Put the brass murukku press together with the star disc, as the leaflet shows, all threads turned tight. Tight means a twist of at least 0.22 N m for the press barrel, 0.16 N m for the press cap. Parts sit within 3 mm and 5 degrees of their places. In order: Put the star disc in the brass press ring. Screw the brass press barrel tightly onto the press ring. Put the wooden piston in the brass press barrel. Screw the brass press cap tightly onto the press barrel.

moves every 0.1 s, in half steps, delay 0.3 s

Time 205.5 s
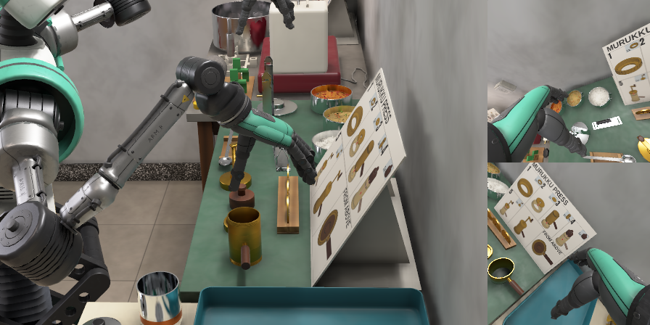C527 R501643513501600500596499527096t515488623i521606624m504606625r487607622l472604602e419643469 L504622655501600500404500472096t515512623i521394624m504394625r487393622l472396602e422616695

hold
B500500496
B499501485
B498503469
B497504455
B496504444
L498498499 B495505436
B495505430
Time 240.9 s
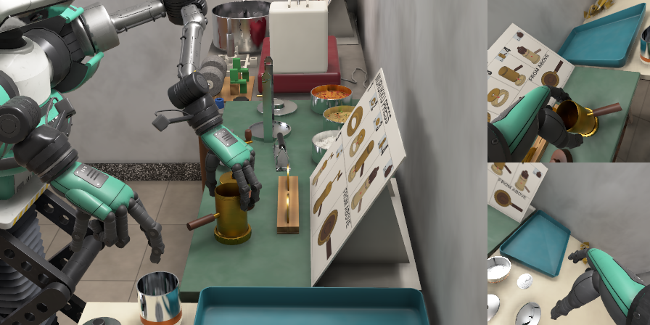C527 R446643466501600500598499479096t515488623i524605624m506606625r490540566l479539560e353643466 L483681568499600500407499536069t515496625i524412626m506411625r490460566l478461559e461607659

L498498499501388498500e502516401
L497500500502388501500
L497500500502388501500e493524417
L497502500503402500500e487508428
L500498500503422500500e485494444
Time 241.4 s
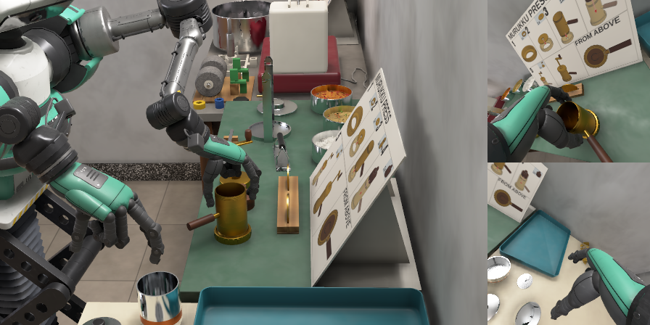C527 R446643466501600500598499479096t515488623i524605624m506606625r490540566l479539560e353643466 L484681568500600499422500437069t515495625i524412626m506411625r490460566l478461559e462611634

L500498500500452500500e488488466
L500498500500480500500
hold
hold
hold
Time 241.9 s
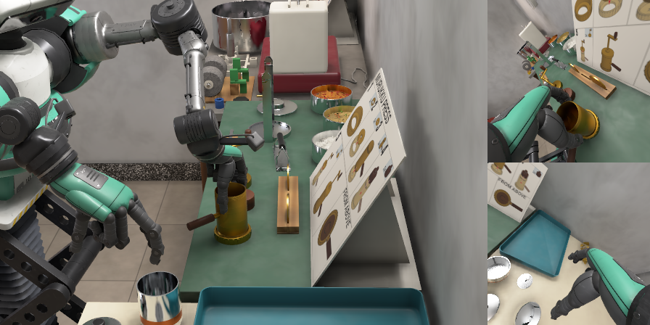C527 R446643466501600500598499479096t515488623i524605624m506606625r490540566l479539560e353643466 L483681568500600501472501404069t515496625i524412626m506411625r490460566l478461559e460610621

hold
Lt500497500i500503500m500504501
L499500502500504500500t500491500i500508500m500510501
Lt499489500i500511500m500512500
L500500500500504500500t499489500i500511500m500512500
L500500500500512500500t500498500i499500500m500501499
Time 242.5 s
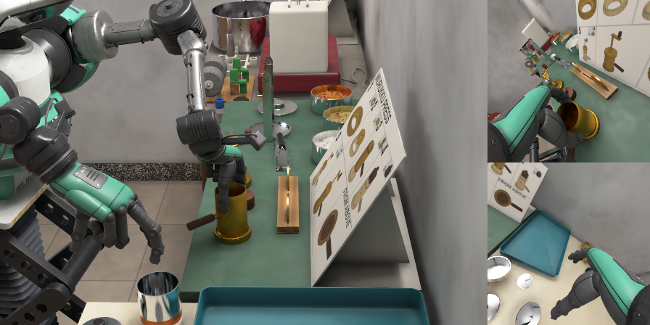C527 R446643466501600500598499479096t515488623i524605624m506606625r490540566l479539560e353643466 L483681568500600501471501404063t516493625i524415626m506415626r490460566l478461559e460610621

L500506500500530500500t501481498i499507499m500508498r500500498l501500498
L500512500500550500500t502465492i498514497m500515495r500500497
L500512500499576502500t503457488i498520496m500519494l501500497
L499514502500594503500t503459489r500500497
L500514503500602503500t503458488i498523496m500522494r500500497l501500498
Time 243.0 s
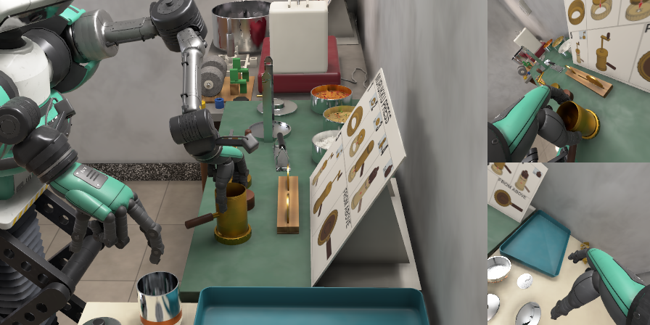C527 R446643466501600500598499479096t515488623i524605624m506606625r490540566l479539560e353643466 L483682568500600501444501417054t516488624i524419625m506420625r490460564l479461558e460609624

L500514503500604503500l500500498
L499516502500604503500i498522496r500500497l500500498
L499516502500602503500
L498518503500602503500r500499497l500499498
L496518502502604504500
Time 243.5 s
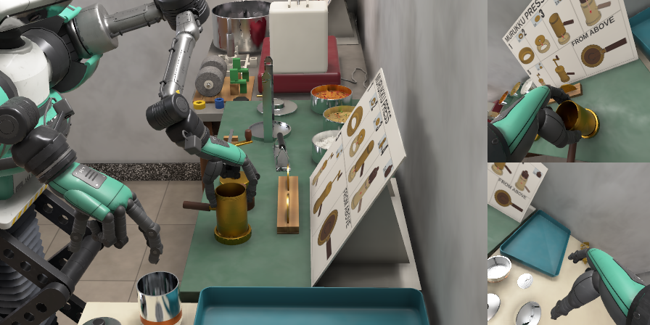C527 R446643466501600500598499479096t515488623i524605624m506606625r490540566l479539560e353643466 L484682568501600500401501488053t516488624i524419625m506420625r490460561l479460555e461603644

L496516502502604504500
L495518504501604506500r500499498l500499498
L495518504500602507500
L494516501496590512500
L493518500496586515500r499499499l500499499
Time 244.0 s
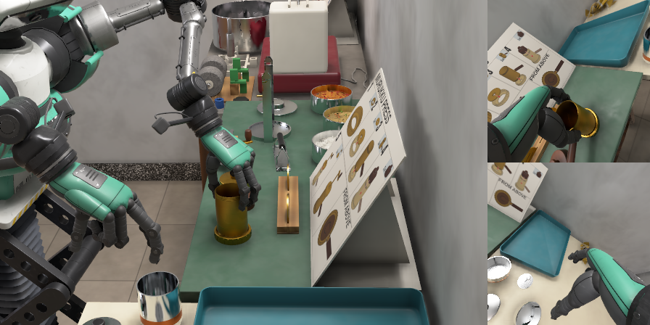C527 R446643466501600500598499479096t515488623i524605624m506606625r490540566l479539560e353643466 L484682567501600501434500575053t515488624i524419625m506420625r490459558l479459552e459606666

L494518501500600507500
L498520503501618496500
L498520503499620494500
L498520503500612500500
L499520502502606504500
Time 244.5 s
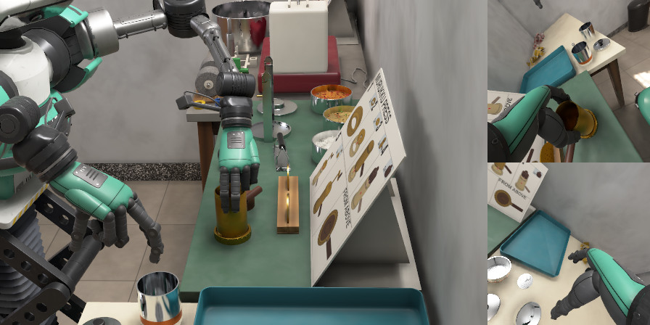C527 R446643466501600500598499479096t515488623i524605624m506606625r490540566l479539560e353643466 L484682568499600501520499598053t515488624i524420625m506420624r490458556l478458551e461621666

L499520502503604502500
L499520502503604502500
L499520502503604502500
L500518500502604501500
L500518500502604501500
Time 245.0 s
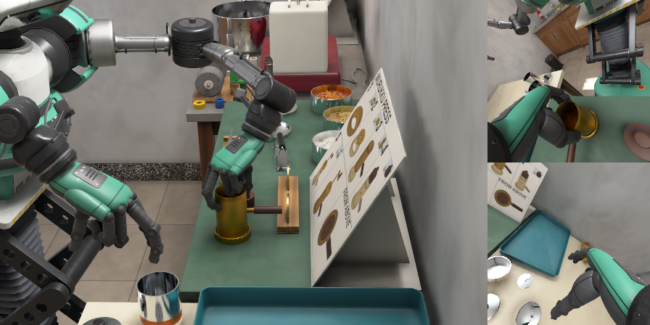C527 R446643466501600500598499479096t515488623i524605624m506606625r490540566l479539560e353643466 L483682568501600500593500536053t515488624i524420625m506420624r490458556l478458551e464629642

L502518501504598501500
L502516501504582501500
L500516500502560501500
L502516501502532501500
hold
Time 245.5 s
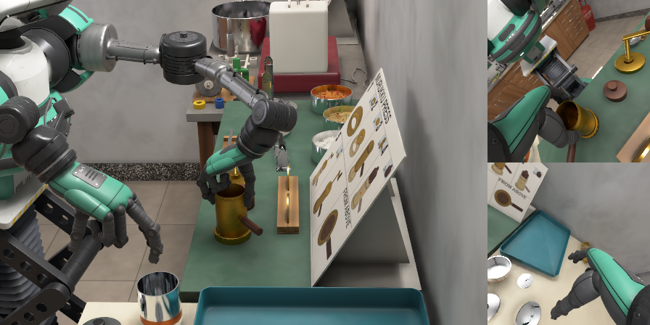C527 R446643466501600500598499479096t515488623i524605624m506606625r490540566l479539560e353643466 L483682568500600500583500445053t516488624i524420625m506420624r490458556l478458551e461628621

hold
L502510501t502461491i498519497m500519496r500499500e500492497
L502504501t501482498i499509500m500509499e500486497
L502500501t500501500i500499500m500501500r500501500e498490499
L502496501499496502500m500499500r500501500
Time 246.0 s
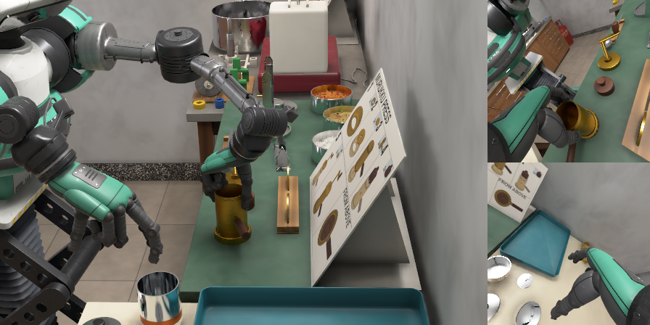C527 R446643466501600500598499479096t515488623i524605624m506606625r490540566l479539560e353643466 L483682568500600500578500438053t516489624i525420625m506420625r490458556l478458551e460625619

L502496501500472500500t500502500i500499500
L500496500500444500500t501501500i500499500m500499500
L500498500500418500500t501503500i500497500m500497500
L499502502500398500500t501508500i499492500m500491500r500501502l500502504e518508579
L499502502500390500500t500505500i499493500m500490500r500501506l500501503
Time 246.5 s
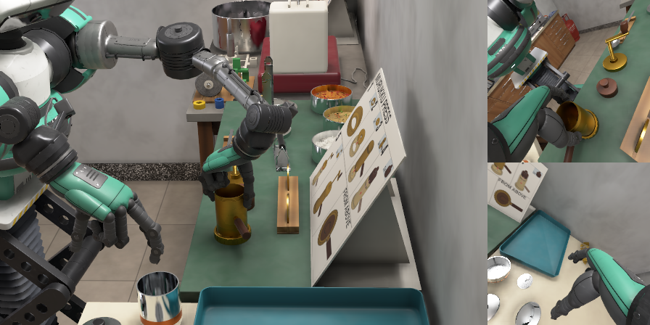C527 R446643466501600500598499479096t515488623i524605624m506606625r490540566l479539560e353643466 L483681568500600500593500463059t515492624i525417625m506417625r490458556l478458551e461624622

L499500502500390500500t499502500i499496500m500495500l501502506
L499500502498390499500t499498500i500501500m500501500l500500503
L499498502498388499500r500500502l500500503e493494615
L497498500498388499500i500501500r500500502l500500502
L497500500498392499500r500500502e480470593
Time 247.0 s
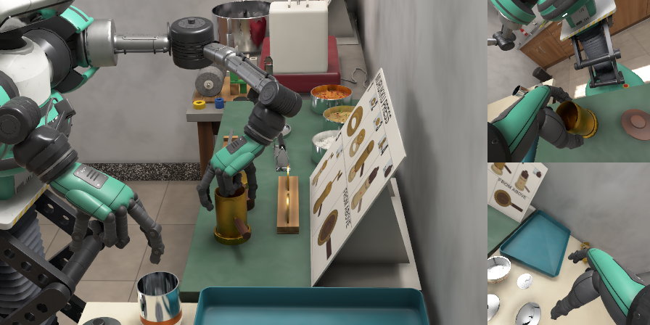C527 R446643466501600500598499479096t515488623i524605624m506606625r490540566l479539560e353643466 L484682568500600501580499560070t515496625i524411625m506410625r490459562l478460556e465626647

L497502500498400499500r500500502
L500500500498408499500r500500502l501500501
L500498500498416499500r500500502e484440525
L499500502500424500500
L497500500500428500500l500501501
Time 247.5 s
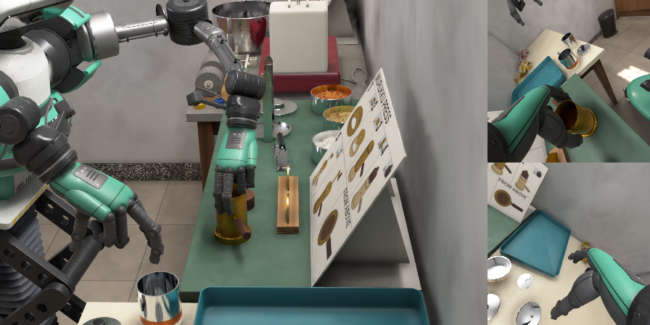C527 R446643466501600500598499479096t515488623i524605624m506606625r490540566l479539560e353643466 L484682568500600501498499600069t515495625i524412625m506411625r490460565l478460558e460618668

L497500500500426500500e498490496
L500498500501420498500
L503498500501412498500
L501498498500402497500
L501500498501394498500e518494426
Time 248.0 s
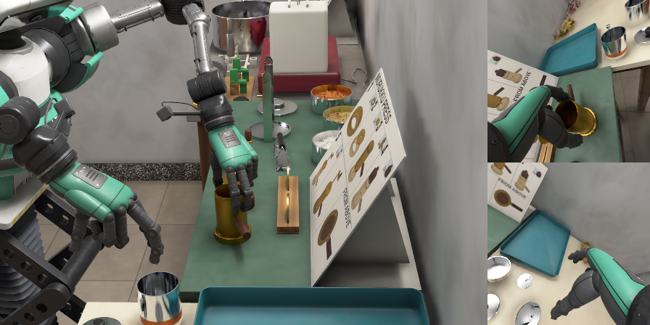C527 R446643466501600500598499479096t515488623i524605624m506606625r490540566l479539560e353643466 L483682568499600501439499579069t515495625i524412625m506411625r490460566l478461559e458609668

L501498498501390498500
L501498498502388497500e513498397
L500500500504388498500
L500498500503388500500e502518401
L498500499503388500500
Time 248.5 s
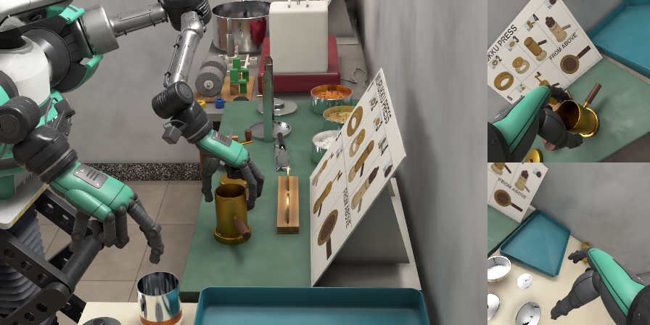C527 R446643466501600500598499479096t515488623i524605624m506606625r490540566l479539560e353643466 L483681568500600499401500483069t515495625i524412625m506411625r490460566l478461559e463608648

L497500500503390500500e493526417
L497500500502404501500e486500429
L500498500502424501500e484486445
L500498500501454498500
L499500502500482500500
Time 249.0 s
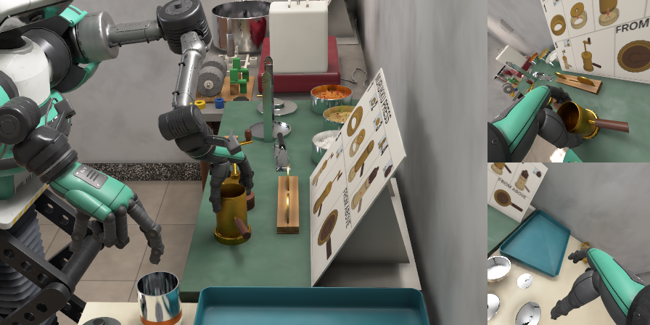C527 R446643466501600500598499479096t515488623i524605624m506606625r490540566l479539560e353643466 L483681568500600500459500409069t515495625i524412625m506411625r490460566l478461559e461612626

hold
hold
Lt500499500i500502500m501502500
L498500499500502500500t500494500i500507500m501507500
L498500499500504500500t500489500i500512500m500512500
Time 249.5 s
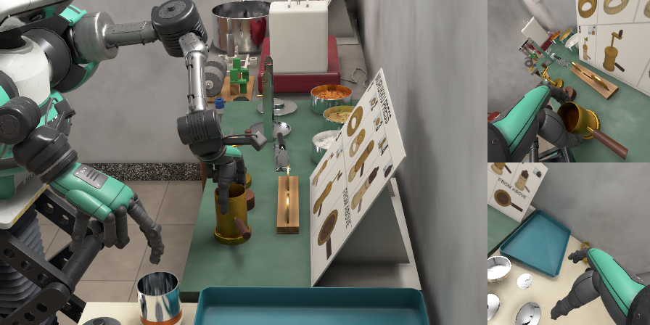C527 R446643466501600500598499479096t515488623i524605624m506606625r490540566l479539560e353643466 L483681568499600500472500404069t515495625i524412625m506411625r490460566l478461559e460612622

L500498500500506500500t500489500i500512500m500512500
L502498501500506500500t500498500i500501500m500502500
L500504500500522500500t501481498i499507499m500506498r500500498l501500498
L500510500500544500500t502465493i498514498m500513496r500500497
L499514502500568500500t503458489i498519497m499517495l501500497
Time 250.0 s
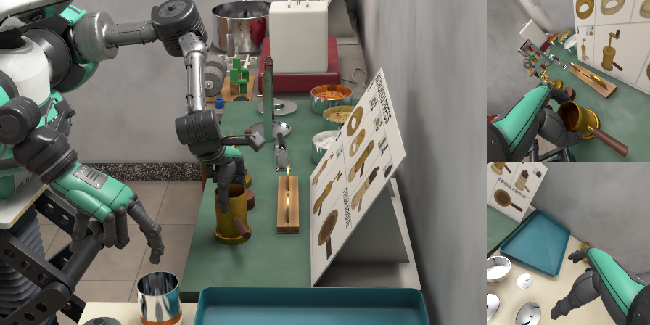C527 R446643466501600500598499479096t515488623i524605624m506606625r490540566l479539560e353643466 L483681568499600500468500405056t515491625i524420626m506420626r490460566l478461559e460612623

L500516503499590502500i498519497r500500497
L500520503500602503500t503458488i498523495m500521494r500500497l501500497
L500522503500604503500
L499524504500604503500t503458488i498523496r500500497l500500498
L498526503502604504500i498522496m500520495l500500498
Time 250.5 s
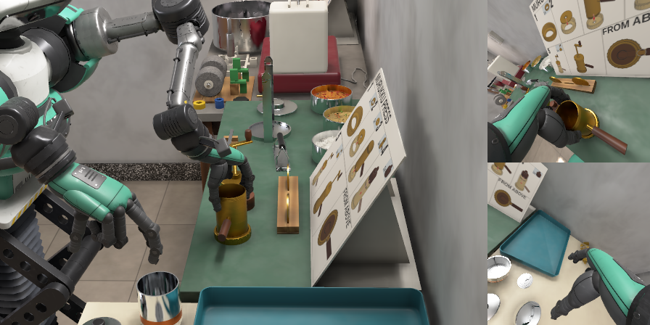C527 R446643466501600500598499479096t515488623i524605624m506606625r490540566l479539560e353643466 L483682568501600500411501454053t516488624i524420625m505420624r490460561l479461555e462607634

L498526503502604504500
L496528505501604506500r500499497l500499498
L496528505501604506500
L495528506502606504500
L494528505501604506500
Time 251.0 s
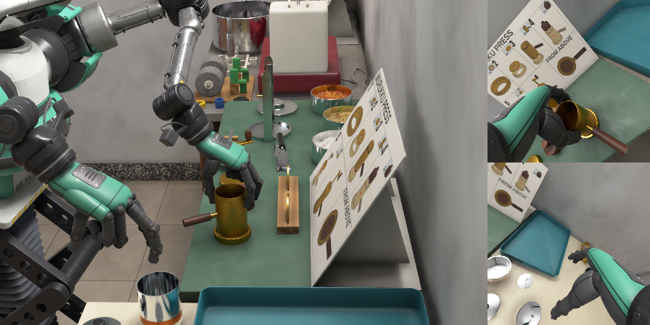C527 R446643466501600500598499479096t515488623i524605624m506606625r490540566l479539560e353643466 L484682567500600500412500548053t515488624i525420625m506420624r490459558l479460553e461606658

L493528502496592512500r499499499l500499499
L493528502495584516500
L493530502499592512500
L496532505501614498500r500498499l500499500
L496532505499624492500
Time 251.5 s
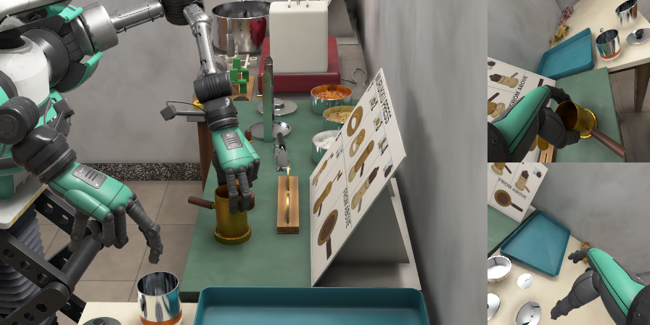C527 R446643467501600500598499479096t515488623i524605624m506606625r490540566l479539560e353643466 L484682567496600499481500598053t513488624i525421625m505420624r490458556l478459551e459612669

L496532505500618497500
L499530504500610503500
L500530503502606504500
L500530503503604502500
L500530503503604502500
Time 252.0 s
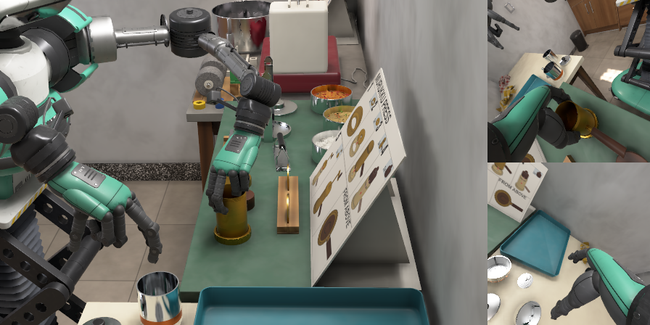C527 R446643466501600500598499479096t515488623i524605624m506606625r490540566l479539560e353643466 L483683568501600499570500571053t514489624i525421625m506420624r490457556l478458551e464628655

L500528503503592502500
L500528503503574502500
L501526506503546500500
L504526505503520500500
L504526505
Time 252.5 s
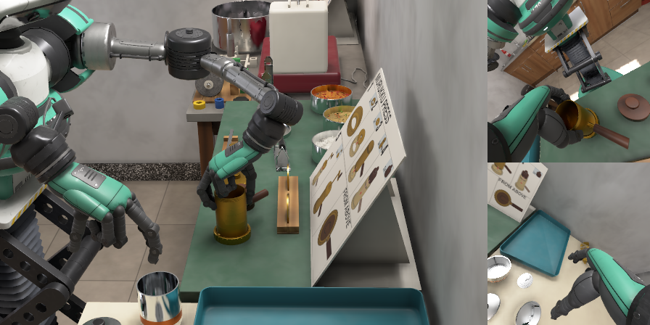C527 R446643466501600500598499479096t515488623i524605624m506606625r490540566l479539560e353643466 L483683567500600500599500490053t523489624i524421625m505422623r490457556l478458551e463630630

hold
Lt498463491i498519497m501515497
L505520504500500500500t498484498i499508499m501507499
L503510502500496500500t500501500i500499500m500500501
L503502502500492500500m500499500
L503494502500492500500t500502500i500499500m500499500e503490510
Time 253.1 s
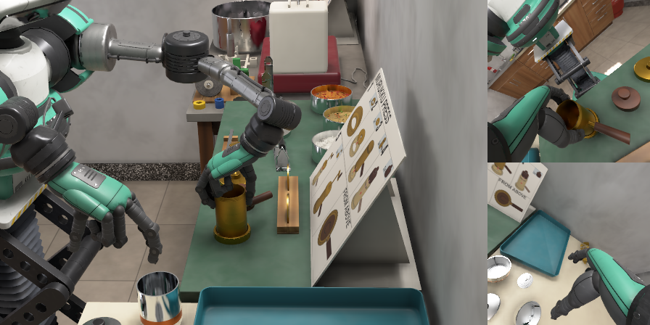C527 R446643466501600500598499479096t515488623i524605624m506606625r490540566l479539560e353643466 L483683567500600500599500486053t523489624i523420625m504422623r490457556l478458551e463630628

L502486501500494500500t500502500i500499500m500499500
L499480502t500504500i500496500m500497500
L499468502500496500500t496506500i500491500m501491501r500501502l500500503
L502456501500490500500t494504500i500493500m502490501r500502506l501502505
L502450507502476501500t494501500i500498500m502495501r500502504l501503505
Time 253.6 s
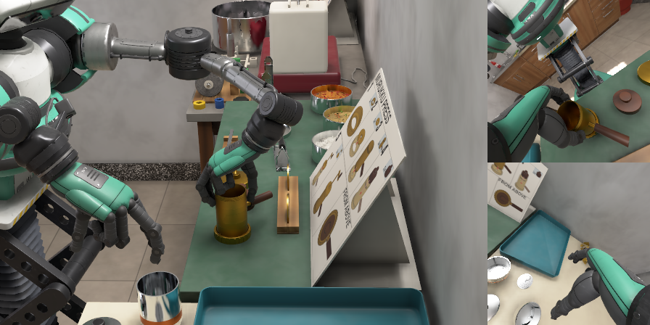C527 R446643466501600500598499479096t515488623i524605624m506606625r490540566l479539560e353643466 L483680568500600500600500492062t523494624i524416625m504418624r490457556l478458551e463628630

L504450515502456501500t496499500r500502506l501502504
L506460532500434500500r500501505e507482590
L508472546498416499500m500501500l500500502e500486623
L511486561500406500500t499499500l500500502e486496642
L514496571500402500500r500500502e469498647
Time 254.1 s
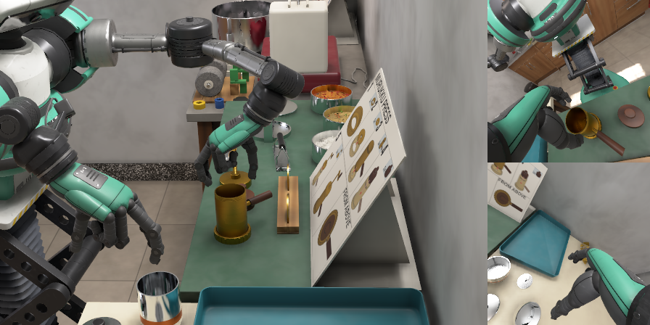C527 R446643466501600500598499479096t515488623i524605624m506606625r490540566l479539560e353643466 L484668572500600501595500533069t516496624i524412625m506411625r490460564l479461557e465623642

L513510570499400502500r500500501e455500639
L511518561500398500500e444500628
L509532552500398500500e442498604
L507548543500400500500e443498585
L506550532500410500500
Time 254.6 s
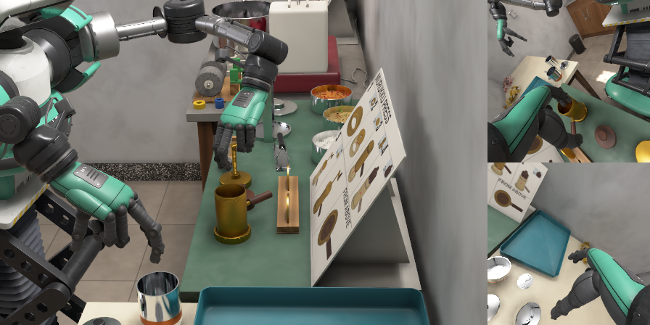C527 R446643466501600500598499479096t515488623i524605624m506606625r490540566l479539560e353643466 L488668588500600501538499592068t515495624i524412625m506412625r490460566l478461559e456622679

L503552522500422500500
L503538512498442499500
L501526508498462499500
L499514504500478500500
hold
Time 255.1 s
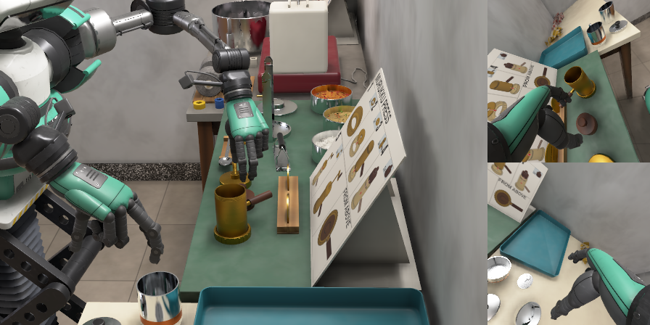C527 R446643466501600500598499479096t515488623i524605624m506606625r490540566l479539560e353643466 L489681597500600500463500593068t515495624i524412625m506412625r490460566l478461559e445622694

L500502500
hold
hold
hold
L499504502t500494500i500506500m500505500
L499512502t500489500i500511500m500510500
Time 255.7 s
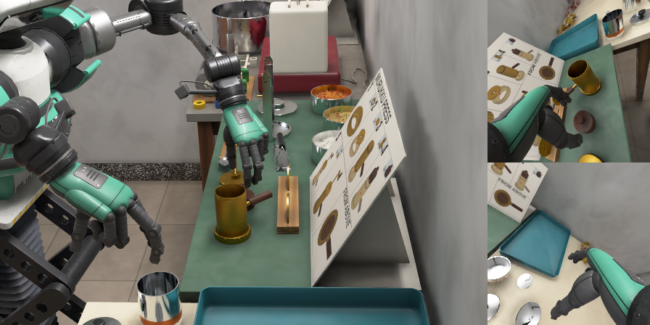C527 R446643466501600500598499479096t515488623i524605624m506606625r490540566l479539560e353643466 L489683597500600500454500589068t515495624i524412625m506412625r490460566l478461559e444623695

L497522500t500487500i500513500m500512500
L497530500t500488500i500512500m500512500
L496534502t500490500i500510500m500511500
L497532500t500492500i500504500m500505500e504506495
L497524500t500498500i500504500m500505500e504500495
L499516502t500498500i500502500m500502500
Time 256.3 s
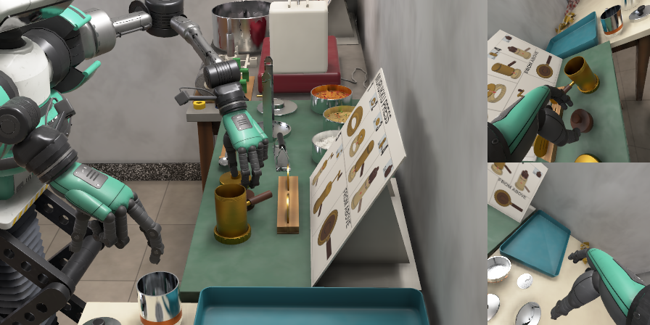C527 R446643466501600500598499479096t515488623i524605624m506606625r490540566l479539560e353643466 L489689597500600500454500589037t515480624i524428625m506427625r490460566l478461559e444625694

L500508500m500502500
hold
Lt500497500i500501500m500502500
Lt500492498i499504499m500504499r500500498l501500499
Lt500499500i500499500m500499500r500500501l501500501
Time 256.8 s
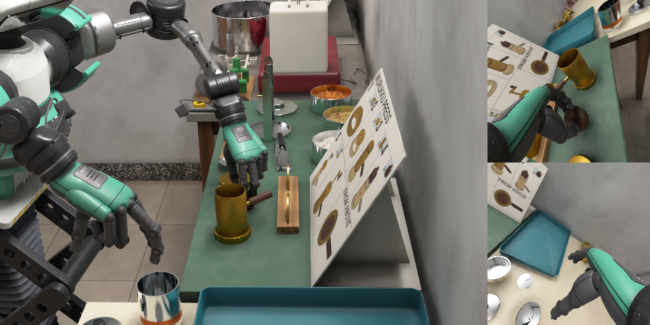C527 R446643466501600500598499479096t515488623i524605624m506606625r490540566l479539560e353643466 L489693597500600500454500589028t515476624i524432625m506432625r490460566l478461559e445625694

Li500499500m500498500r500500501
R500500503t500503501i500495501m500497500 L499500502t500501501i501500501m500502501r500500501l500500501
R502502511504502498500t500505501m500495500 Lt500497501i500503501
R506504525511502496500 L500500500t500496500i500504500m500504500
R514508548523504492500t500505501i500497500m500497500 L500494500t500495500i500506500m500505500
R521512568534508488500t500501500i500499500 L500482500t500495500i500506500m500505500
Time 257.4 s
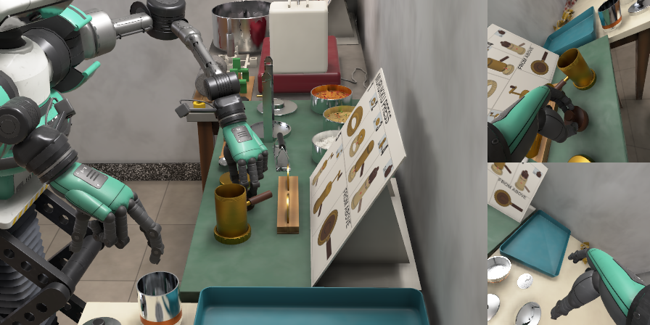C527 R446643467501600501598499478096t515490624i524601625m506604625r490540566l479539560e353643466 L488693597500600500454500589023t515472624i524434626m506434625r490460566l479461560e445625694

R525516589544512485500i500501500 L500462500i500505500m500505500
R528520606550512483500 L500440500t500499500i500502500m500501500
R530522613554512481500i500501500 L501416498t500494498i499503499m500502499r500500499l500500499
R532522614556514479500e490550523 L501400498t501488496i499505498m500504498r500500497l500500497
R531524616556514479500e488548526 L498396489502502501500t501484495i499507498m500507497l501500497e502464494
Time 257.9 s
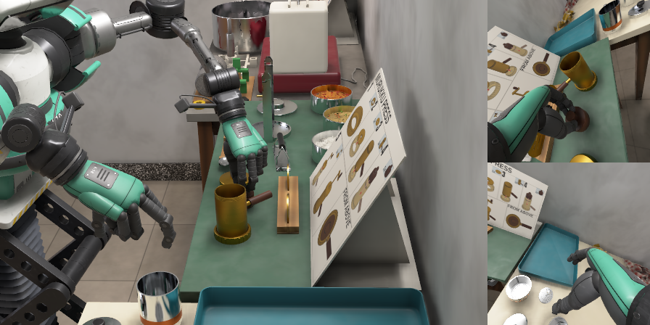C527 R453647489514593533595497470092t515494624i524601625m506601625r490540566l479539560e352650468 L488685597500600500454500589015t515469625i524439626m506439626r490460566l479461560e444623695

R531526616554512481500 L496402475t501486495i499507497r500500497e512462484
R527522603548510483500 L493424450t501486496i498509498m500508497r500500497l501499497e525466466
R525520586541510486500 L490454427i498509497e538470446
R517512563528508489500e502532524 L487482410500502500500r500500497e545474434
R510510540518504493500 L484512405i499508497r500500497l500500498e545486427
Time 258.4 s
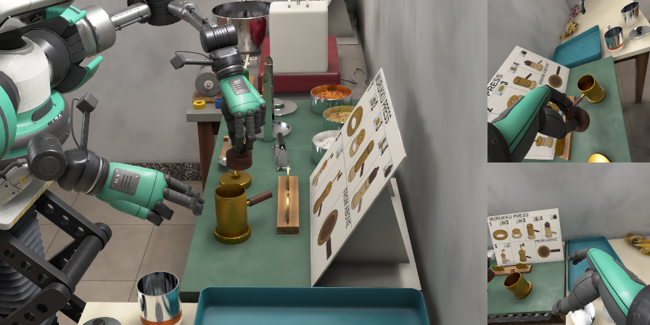C527 R462653521533563570591498458092t515493624i524601625m506601625r490540566l479539560e351662474 L487660592499600500455499589012t516466624i524439626m506440626r490460563l479461556e446615691

R506506519508502496500 L486528419
L489528442t501485495r500499497l500500498
L494524468498500499500
L496518489
L497508498m499507497r500499499l500499499
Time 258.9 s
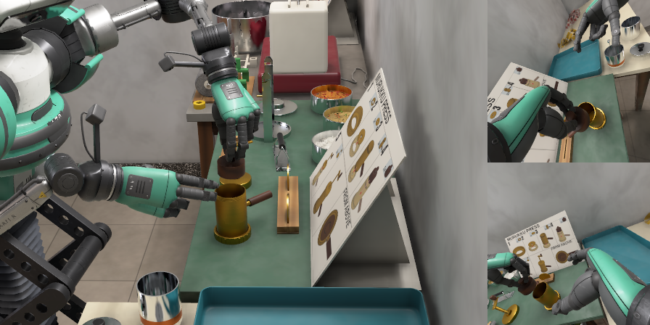C527 R465654531540550577589500455092t515493624i524601625m506601625r490540566l479539560e351668478 L484662570499600501456499590012t515467624i524440625m507440625r490460559l479460553e457611674

hold
L500500500
Lr499499499l500499499
hold
hold
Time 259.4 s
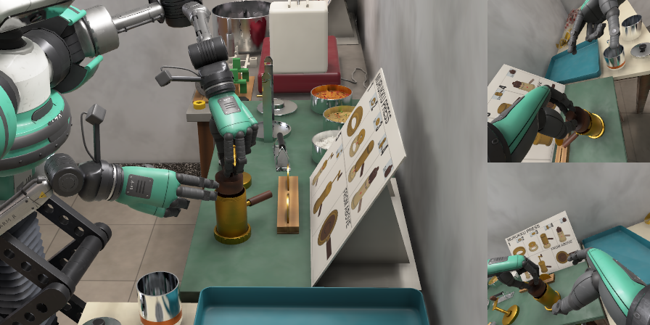C527 R465654531540550577589499455092t515493624i524601625m506601625r490540566l479539560e351667478 L484665568499600500456499590011t516467624i524440625m506440625r490458557l478459551e457612673

L502504501t501487496i498507498r500499499
L502510501
L502518501t501488496m500506497
L502526501
L500532500i499506498
L500534500m500505498
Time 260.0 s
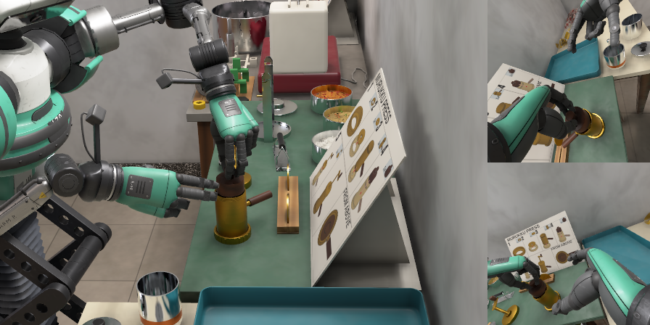C527 R465654531540550577589499455092t515493624i524601625m506601625r490540566l479539560e351667478 L484667568499600500456500590012t516467624i524440626m506441625r490457556l478458551e458613673

L500526500
L500516500
L500508500
hold
hold
